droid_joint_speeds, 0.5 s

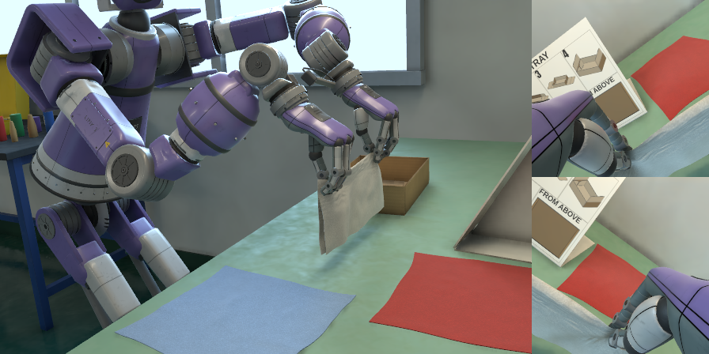R joints 74 14 -20 94 16 -97 20, 625 -149 956, -1 0 -100, 100 0 -1, 0, tips 14 39 125, 21 50 125, 2 48 125, -13 47 122. L joints 129 25 -110 90 63 -61 77, 623 56 955, 0 0 -100, -100 -1 0, 0, tips 14 -40 125, 21 -50 126, 2 -49 125, -13 -47 122. Torso joints 411. Base. Camera 1026 -975 1228, -52 81 -27, 85 52 -8

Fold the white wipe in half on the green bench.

[0.00, 0.00, 0.00, 0.00, 0.00, 0.00, 0.00, 1.00, 0.000, 0.000, 0.000, 0.000, 0.000, 0.000, 0.000, 0.000, 0.000, 0.000, 0.000, 0.000, 0.00, 0.00, 0.00, 0.00, 0.00, 0.00, 0.00, 1.00, 0.000, 0.000, 0.000, 0.000, 0.000, 0.000, 0.000, 0.000, 0.000, 0.000, 0.000, 0.000, 0.000, 0.000, 0.000, 0.000]
